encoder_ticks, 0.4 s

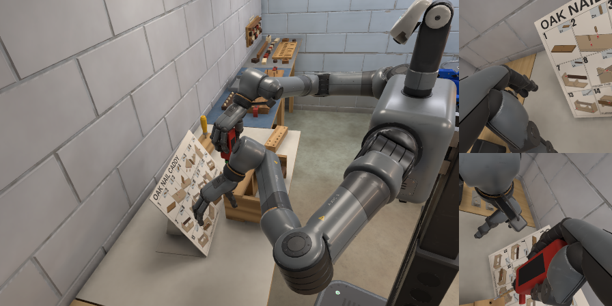R joints 71 29 -53 105 68 -67 16, 522 160 349, 5 9 -99, 36 93 11, 33, tips 0 19 121, 25 64 124, 6 72 125, -14 68 122. L joints 20 79 -34 137 37 -98 106, 483 320 230, 0 0 -100, -65 -76 0, 96, tips 16 10 123, 29 -102 125, 6 -104 124, -18 -104 121. Torso joints 774. Base. Camera 53 839 892, 47 -68 -57, -85 -52 -8
2860,2373,1440,3238,2818,1290,2229,33,0,19,121,25,64,124,6,72,125,-14,68,122,2278,2944,1662,3602,2473,931,3253,96,16,10,123,29,-102,125,6,-104,124,-18,-104,121,774,0,0,2048

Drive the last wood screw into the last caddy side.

2840,2373,1426,3244,2797,1305,2231,17,17,71,100,23,39,112,6,52,118,-13,57,119,2276,2945,1663,3603,2473,931,3254,96,17,10,122,28,-103,125,6,-104,124,-18,-104,121,774,0,0,2048
